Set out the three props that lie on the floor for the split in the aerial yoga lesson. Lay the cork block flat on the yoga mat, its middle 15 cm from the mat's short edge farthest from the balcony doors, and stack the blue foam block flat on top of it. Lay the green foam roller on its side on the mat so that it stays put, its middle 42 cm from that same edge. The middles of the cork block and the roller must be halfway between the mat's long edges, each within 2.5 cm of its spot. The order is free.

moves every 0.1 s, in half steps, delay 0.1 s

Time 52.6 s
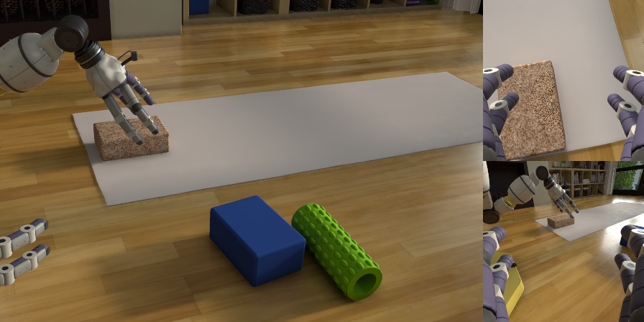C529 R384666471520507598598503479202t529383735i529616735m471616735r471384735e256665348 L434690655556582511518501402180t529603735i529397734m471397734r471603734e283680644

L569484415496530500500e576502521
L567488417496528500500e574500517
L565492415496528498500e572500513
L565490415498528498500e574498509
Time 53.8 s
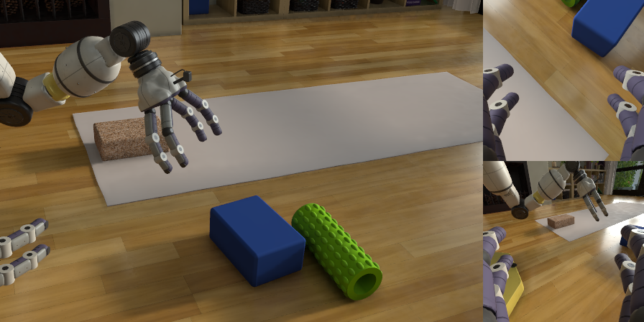C529 R384666471520507598598503480202t529383735i529616735m471616735r471384735e256665348 L477684599551583477458500409180t529603735i529397734m471397734r471603734e336678648

L567496415496526498500
L569498415496526498500
L569498415498528498500
L567498415498526496500
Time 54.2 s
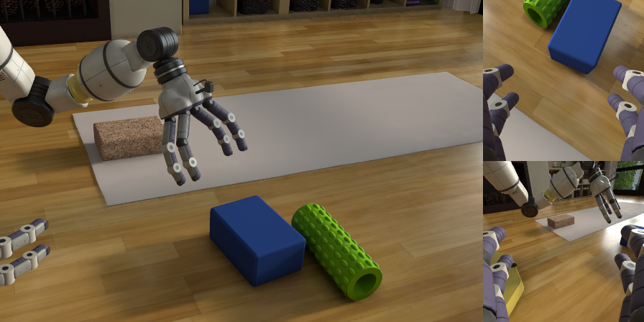C529 R384666471520507598598503480202t529383735i529616735m471616735r471384735e256665348 L492684580545583467440500420180t529603735i529397734m471397734r471603734e355674642

L567500413496526496500
L569506415498526498500
L569506415498526498500
L561508421498522496500
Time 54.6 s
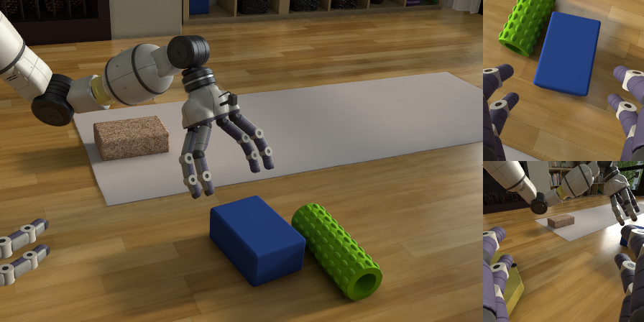C529 R384666471520507598598503480202t529383735i529616735m471616735r471384735e256665348 L506685561536583458425499434180t529603735i529397734m471397734r471603734e373668633

L555512429498520496500
L547518441498516496500
L535520454498512496500
L522522472
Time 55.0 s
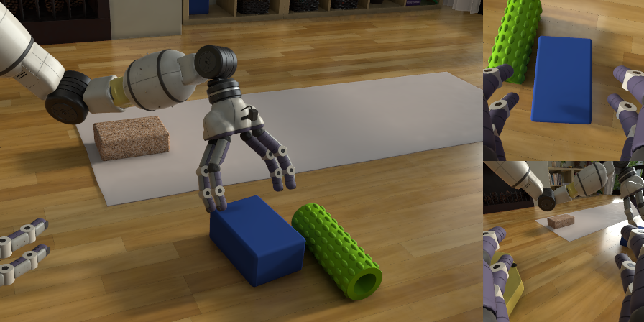C529 R384666471520507598598503479202t529383735i529616735m471616735r471384735e256665348 L517687547529582452416499446180t529603735i529397734m471397734r471603734e387662623

L510518486500502498500
L504512494
L500506498
hold
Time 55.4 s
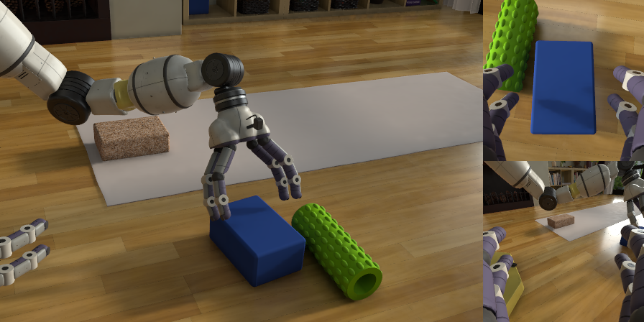C529 R384666470520507598598503479202t529383735i529616735m471616735r471384735e256665348 L519691544529582451414499449180t529603735i529397734m471397734r471603734e390660620

hold
L502512496t500495500i500505500m500505500r500495500
L504524492
L504542490t500498500i500501500m500501500r500499500
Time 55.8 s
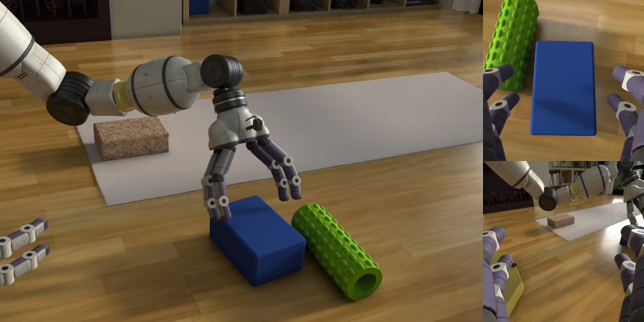C529 R384666471520507598598503479202t529383735i529616735m471616735r471384735e256665348 L519692543529582451414500448175t529600735i529400734m471400734r471600734e389661620

L504552490498500498500t500496501i500508502m500508502r500491502
L502564494t500499500i500501500m500501500r500499500
L502566496t500498500i500508501m500508501r500491501
L500554498t500503499i500498499m500498499r500502499
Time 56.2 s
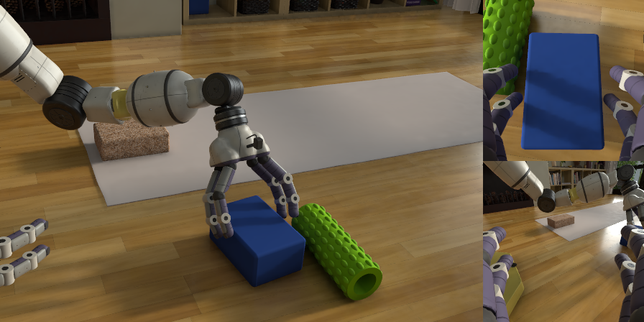C529 R384666471520507598598503479202t529383735i529616735m471616735r471384735e256665348 L520704542529582450414499449166t529596735i529405735m471405735r471595735e387663618

L498544498t500501500r500503500
L500534500
L500522500m500498500
Li500499500
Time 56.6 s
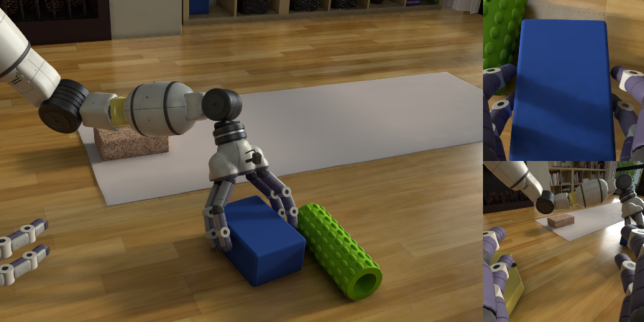C529 R384666471520507598598503479202t529383735i529616735m471616735r471384735e256665348 L520713541529582450414499449169t529598735i529403735m471404735r471597735e385665617

Lm500499500
hold
hold
Lt500495500i500505500m500505500r500496500
hold
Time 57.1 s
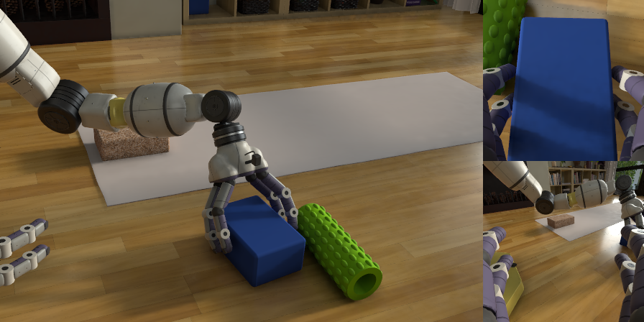C529 R384666471520507598598503479202t529383735i529616735m471616735r471384735e256665348 L520714541530582450414500448169t529597735i529403735m471403735r471598735e384666617

Li500505500m500505500r500496500
Lt500498500i500505500m500505500r500496500
Li500505500m500505500r500496500
Lt500498500i500505500m500505500r500496500
Lt500497500i500505500m500505500r500496500
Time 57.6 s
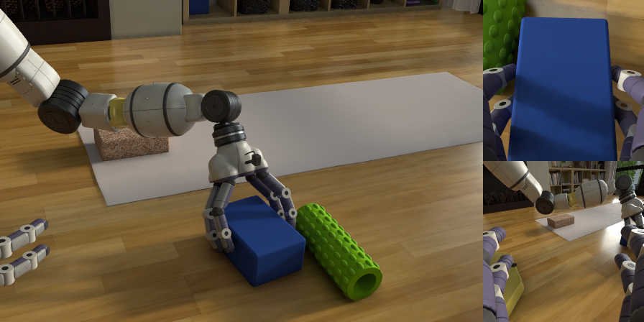C529 R384666471520507598598503479202t529383735i529616735m471616735r471384735e256665348 L520714541530582450414500448156t529592735i529410734m471410734r471592735e384666617

Lt500497500i500505500m500505500r500495500
Lt500497500i500505500m500505500r500495500
Lt500496500i500500501m500499500r500495500
Lt500496500i500499500m500499500r500501500
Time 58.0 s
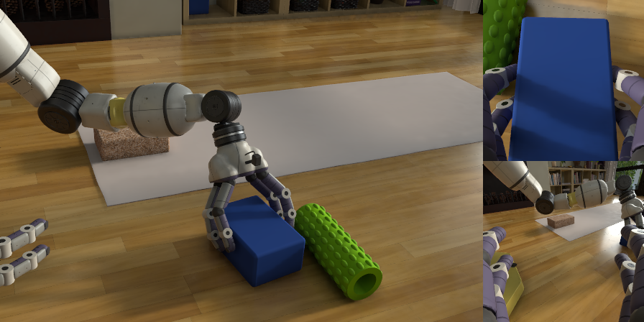C529 R384666471520507598598503479202t529383735i529616735m471616735r471384735e256665348 L520714541529582450414500448148t529588735i529415734m471415734r471587735e384666617

Lt500499500i500504500m500504500r500497500
Lt500497500i500512500m500512501r500492501
Lt500493501i500517501m500517501r500486501
L500500500t500491501i500516501m500516501r500484501
hold
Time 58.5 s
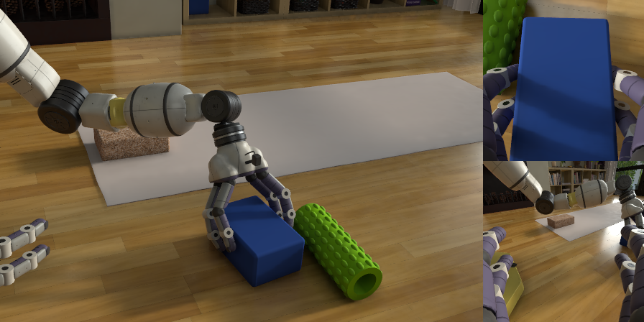C529 R384666471520507598598503479202t529383735i529616735m471616735r471384735e256665348 L520714541529582450414500448144t529587735i529418734m471417735r471586735e384666617

Li500512500m500512500
Lt500493500
hold
L500498500
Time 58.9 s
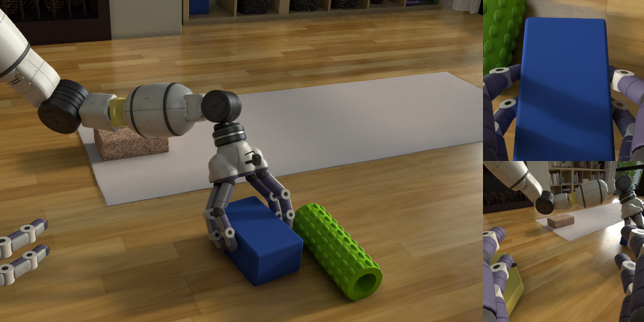C529 R384666471520507598598503479202t529383735i529616735m471616735r471384735e256665348 L520714541529582450414499448135t529582735i529422735m471422735r471582735e384666617

L500486500
L498468504
L492442512502496500500
L482424524500492500500
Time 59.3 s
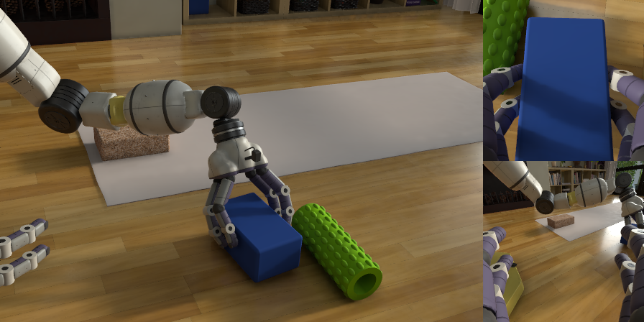C529 R384666470520507598598503479202t529383735i529616735m471616735r471384735e256665348 L520709542530582451415500448130t529581735i529425735m471425735r471580735e384666617

L468418540500488500500e480504540
L455424556500484502500e469508548
L447432565500482502500e459512550
L443442569498482502500
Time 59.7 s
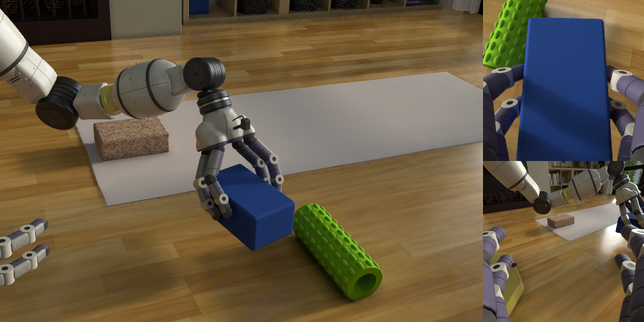C529 R384666470520507598598503479202t529383735i529616735m471616735r471384735e256665348 L512692552536582455421501438128t529580735i529426735m471426735r471578735e380667625

L439450577498480502500
L437458581498478504500
L435466581500476504500i500504500
L435472581500476504500
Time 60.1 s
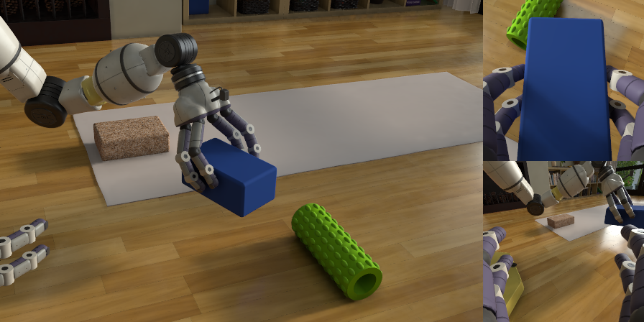C529 R384666470520507598598503479202t529383735i529616735m471616735r471384735e256665348 L499682569544581461433501425127t529579735i529427735m471427735r471578735e368671635

L431476583500476504500
L431482587500476502500
L433488585502476502500
L431492587502474504500t500488499i500514499m500514499r500483499
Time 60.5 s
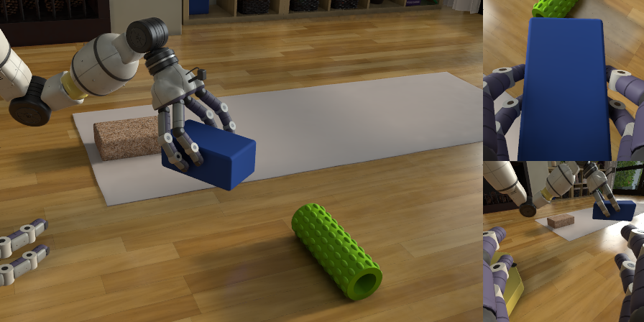C529 R384666470520507598598503479202t529383735i529616735m471616735r471384735e256665348 L487677585550581469447500415126t529579735i529427735m471427735r471577735e352675643

L431496587502474504500
L431502589502474504500i500514499m500514499
L433504585502474502500t500492500
L431506587502472502500
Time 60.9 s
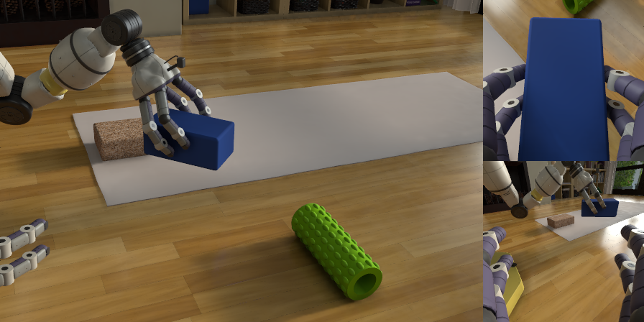C529 R384666470520507598598503479202t529383735i529616735m471616735r471384735e256665348 L471676606555581480466500406119t529574734i529430734m471430734r471573735e335677649

L431508587502472504500
L431510587502472504500
L431510587502472502500
L433512585502474502500e420500507
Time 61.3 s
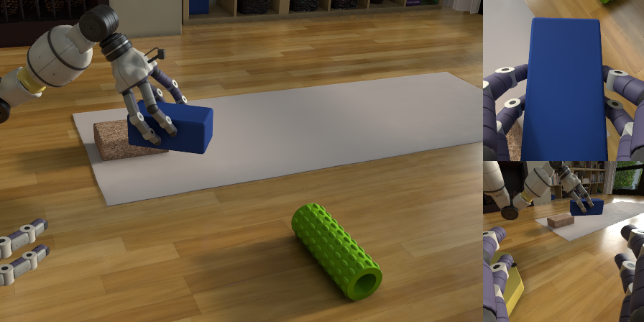C529 R384666470520507598598503479202t529383735i529616735m471616735r471384735e256665348 L456677625558581491486499401114t529572735i529433734m471433734r471571735e317679652

L433510585504474502500e424498505
L433508585504472504500e430498497
L431508587502470504500e430498491
L433510587502472502500e432498487
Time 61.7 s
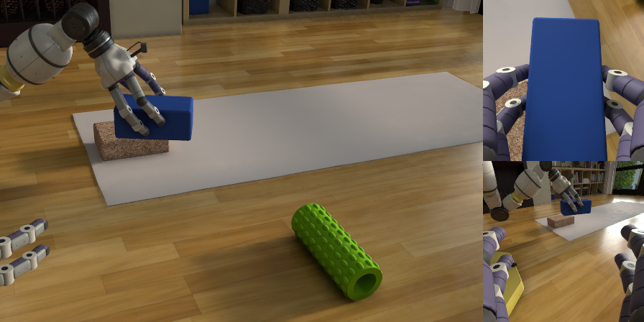C529 R384665470520507598598503479202t529383735i529616735m471616735r471384735e256665348 L441679644558581502506499400111t529571735i529434734m471434734r471570735e299679651

L433512587502472502500e434500483
L431512589504470502500e436498481
L439516579504474502500
L443520571504476502500
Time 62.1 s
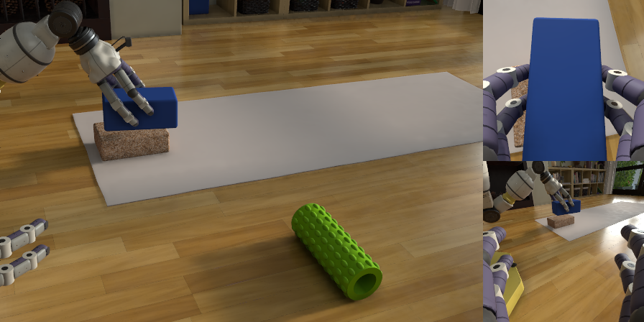C529 R384666470520507598598503479202t529383735i529616735m471616735r471384735e256665348 L427682663556581514525499403110t529571735i529435734m471434734r471570735e283679647

L453526559502480502500
L466528544502484502500
L480528526504490502500
L492522510
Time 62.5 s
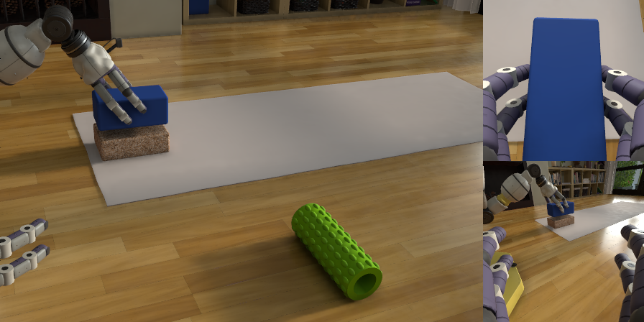C529 R384666470520507598598503479202t529383735i529616735m471616735r471384735e256665348 L418687674554582520537499407110t529570735i529435734m471435734r471569735e273679642

L498514502
hold
L498500500500498500500
hold
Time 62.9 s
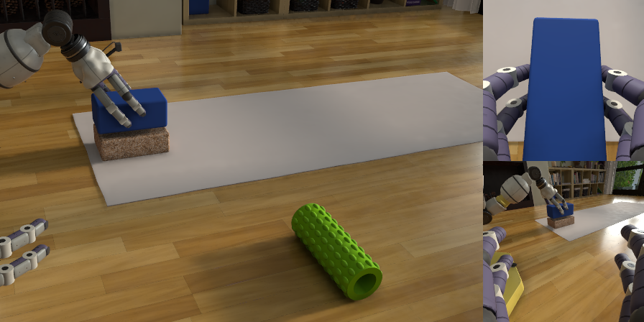C529 R384666471520507598598503479202t529383735i529616735m471616735r471384735e256665348 L417690675553582522538500407110t529570735i529435734m471435734r471569735e271679640

hold
L500502502
L500506504
L502508506
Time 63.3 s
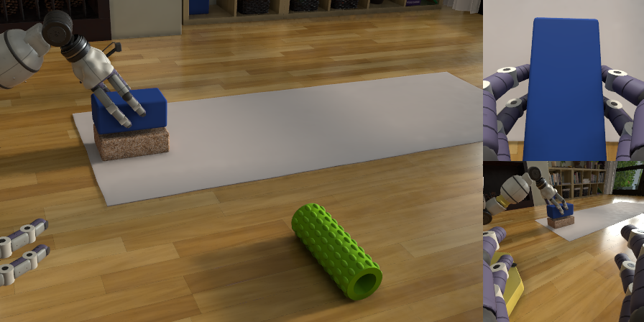C529 R384666471520507598598503479202t529383735i529616735m471616735r471384735e256665348 L417691675553582522538500408110t529570735i529435734m471435734r471569735e271679639

L502508506e494496506
L500508504e494496504
L500508502
L500508500
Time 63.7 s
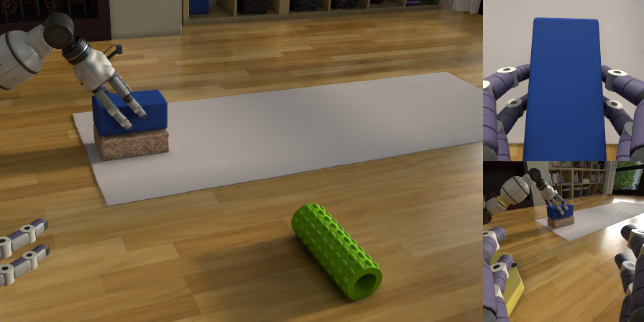C529 R384666471520507598598503479202t529383735i529616735m471616735r471384735e256665348 L418692676553582522538500408109t529570735i529435734m471435734r471569735e270679640

L498508500
L498508500
L500508500
L500510500
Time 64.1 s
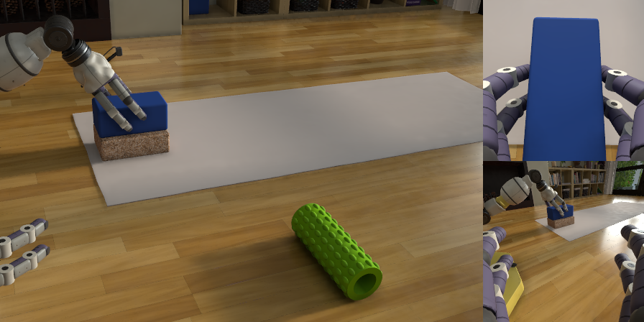C529 R384666471520507598598503479202t529383735i529616735m471616735r471384735e256665348 L417694676553582522538500408109t529570735i529435734m471435734r471569735e269679638

L500498500
hold
hold
hold
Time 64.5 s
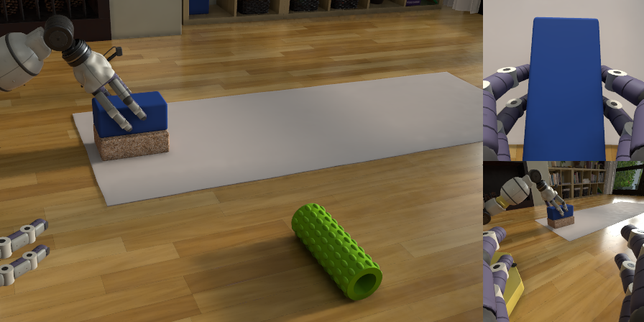C529 R384666471520507598598503479202t529383735i529616735m471616735r471384735e256665348 L418694676553582522538500408109t529570735i529436734m471435734r471569735e269679638

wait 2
Lt500499500i500503500m500503500r500496500
Lt500500499i500501500m500501500r500500501
Lt500502500i500498500m500498500r500502500
Lt500504500i500496500m500496500r500504500
Lt500511501i500486500m500486500r500510500
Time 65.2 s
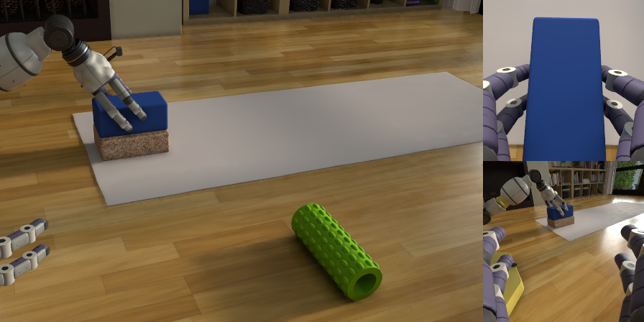C529 R384666471520507598598503479202t529383735i529616735m471616735r471384735e256665348 L418694676553582522538500408111t529571734i529434734m471434734r471570735e269679638

Lt500522500i500471499m500473499r500523499
Lt500529500i500466500m500467500r500530500
Lt500520500i500476500r500522500
Li500490500m500489500r500511500
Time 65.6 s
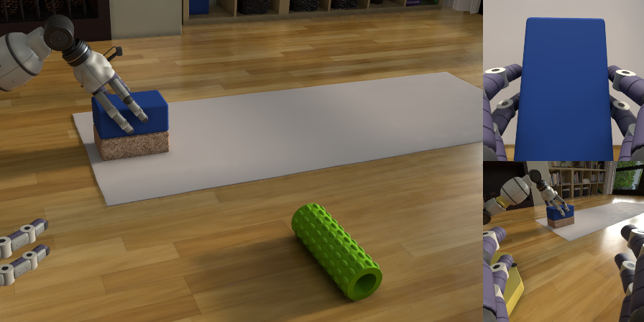C529 R384666470520507598598503479202t529383735i529616735m471616735r471384735e256665348 L418694676553582522538500408160t529593735i529408735m471409734r471592735e270679638

Lt500501500
hold
hold
hold
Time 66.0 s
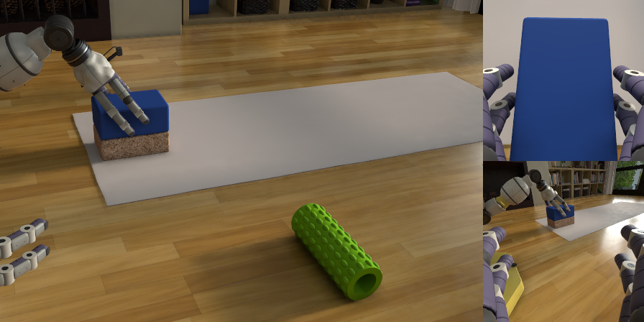C529 R384666470520507598598503479202t529383735i529616735m471616735r471384735e256665348 L418694676553582522538500408179t529602735i529398735m471398735r471602735e270679638

hold
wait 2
L500486500
L500468498
L504444496500502502500
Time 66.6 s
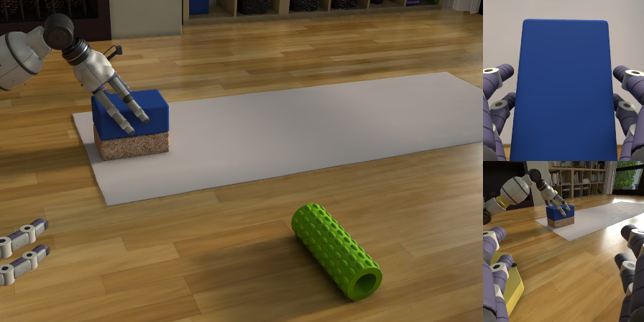C529 R384666471520507598598503479202t529383735i529616735m471616735r471384735e256665348 L418692676553582522538500408179t529602735i529398735m471398735r471602735e270679639

L510430490500504502500
L524416478502508502500e565492557
L538414464502510502500e583490565
L555432451502516502500e591488561
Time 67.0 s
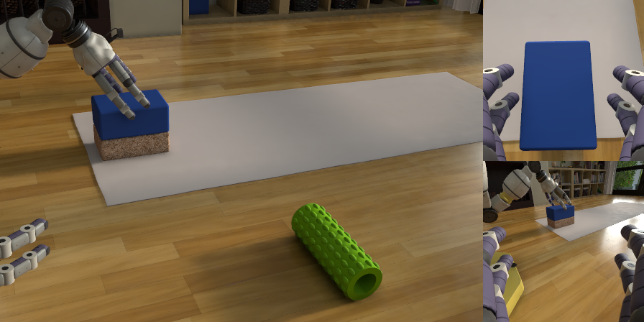C529 R384666471520507598598503479202t529383735i529616735m471616735r471384735e256665348 L421676673554581521535501406179t529602735i529398735m471398735r471602735e278678646

L569452439504522502500e593488553
L577468431504524500500e590490541
L579480427504524500500e586490531
L581490425504526500500
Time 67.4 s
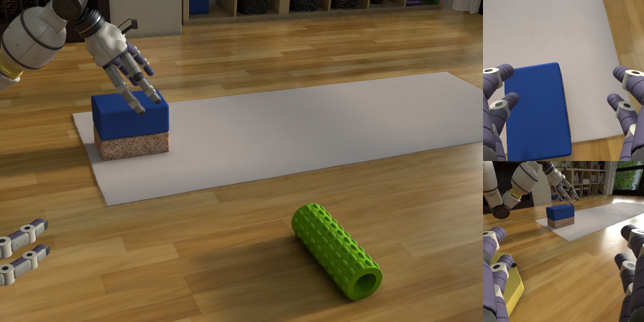C529 R384666471520507598598503479202t529383735i529616735m471616735r471384735e256666348 L435667659556581516521505402179t529602735i529398735m471398735r471602735e298676658

L581494425502526498500
L579500425502526498500
L579502423502528498500
L579502425502528498500
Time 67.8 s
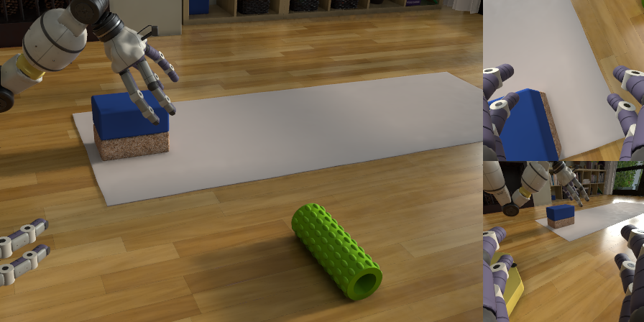C529 R384666471520507598598503480202t529383735i529616735m471616735r471384735e256665348 L453666643557581510503510401179t529602735i529398735m471398735r471602735e316674661

L581502425502526498500e568490499
L581504423502526498500e568490495
L579506423502526498500e566492487
L579508425500526498500e564496481
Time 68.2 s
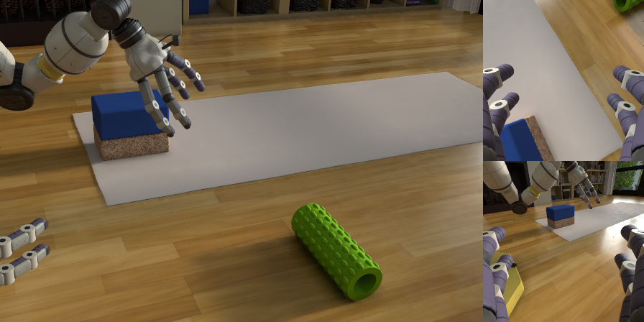C529 R384666471520507598598503480202t529383735i529616735m471616735r471384735e256665348 L470667627558582502485514402179t529602735i529398735m471398735r471603735e333671661

L579506427500526496500e564494479
L581508425502526496500e564492477
L581508423502526496500
L579508423502526496500
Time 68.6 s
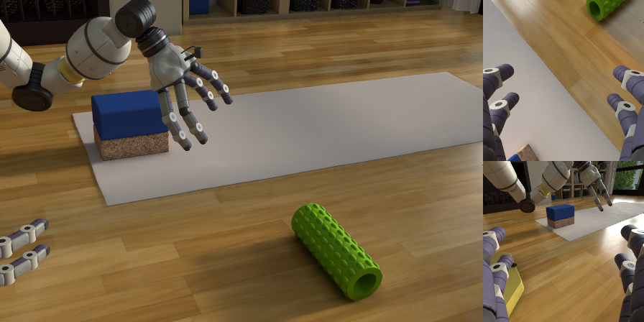C529 R384666471520507598598503480202t529383735i529616735m471616735r471384735e256665348 L487669611557582494467517407179t529602735i529398735m471398735r471603735e350669657

L579510425502526496500
L581510423502526496500
L581510423502526498500
L579510425502524498500
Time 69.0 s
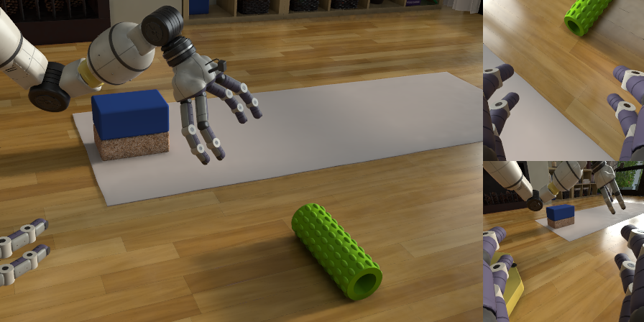C529 R384666471520507598598503480202t529383735i529616735m471616735r471384735e256665348 L504671594555582486450519415179t529602735i529398735m471398735r471603735e366665650

L581510425504524496500
L579510425504524496500
L579510425502524496500
L579512423502524496500e560470457
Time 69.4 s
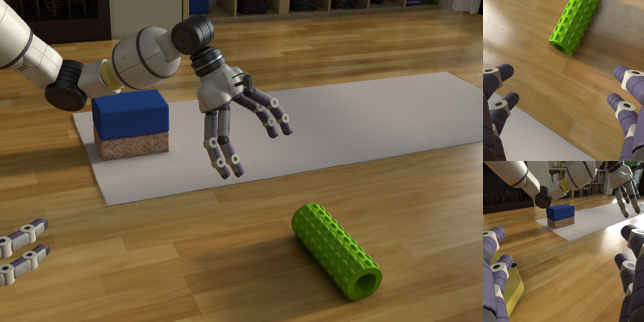C529 R384666471520507598598503480202t529383735i529616735m471616735r471384735e256665348 L521673578551584480435522427179t529602735i529398735m471398735r471603735e382659640

L579512425502524496500
L579512425502522496500
L581512423504522496500
L579514423504524494500
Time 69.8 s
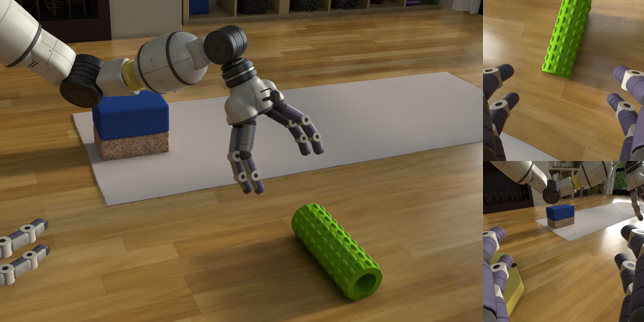C529 R384666471520507598598503480202t529383735i529616735m471616735r471384735e256665348 L538676562546585473423523440179t529602735i529398735m471398735r471603735e397651629

L579516425504524494500
L573520431504520496500
L567520435502518496500
L555522449502514494500
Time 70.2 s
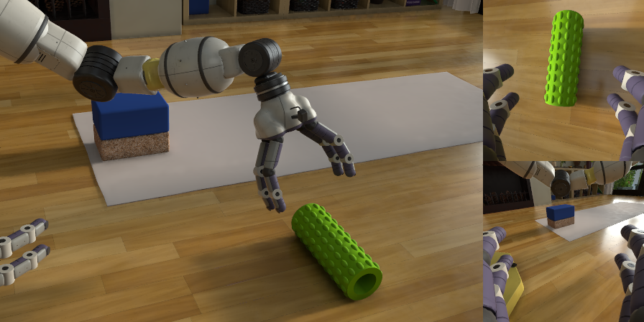C529 R384666471520507598598503480202t529383735i529616735m471616735r471384735e256665348 L554680547541586468414525456179t529602735i529398735m471398735r471603735e411639614

L540524460502510494500
L524522474502504494500
L514518486502502496500
L506512494
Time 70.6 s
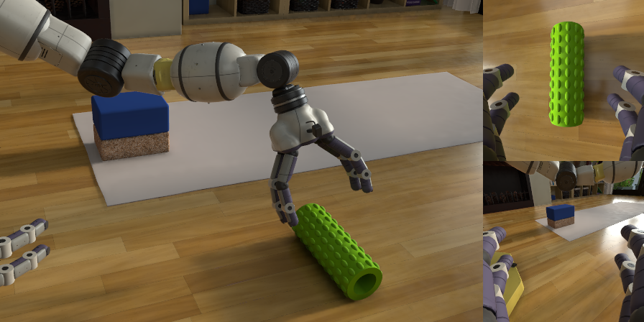C529 R384666471520507598598503479202t529383735i529616735m471616735r471384735e256665348 L562685539539586467411526463179t529602735i529398735m471398735r471603735e418631604

hold
hold
L500502500
hold
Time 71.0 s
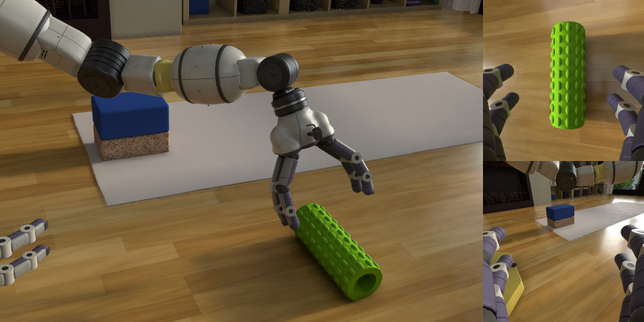C529 R384666470520507598598503479202t529383735i529616735m471616735r471384735e256665348 L562686539540585467411527463179t529602735i529398735m471398735r471603735e418631603

hold
L504512496t500487500i500512500m500512500r500490500
L508528494
L512550494498500498500i500512500m500512500r500490499
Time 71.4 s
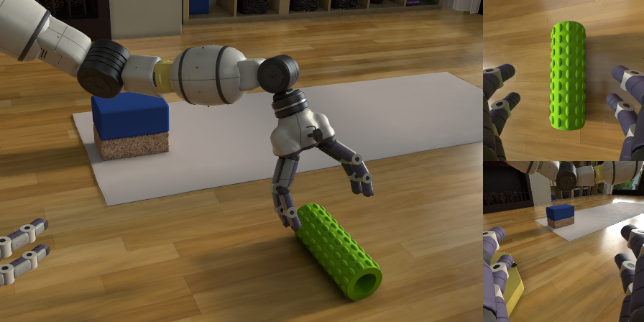C529 R384666471520507598598503479202t529383735i529616735m471616735r471384735e256665348 L563687539540585467411527463174t529600735i529400735m471400735r471601735e418631603

L514564496t500496499i500512500m500512500r500490499
L514578500t500498500i500512500m500512500r500489500
L512578500t500496500i500512500m500512500r500488500
L510568502t500493500i500505500m500505500r500488500
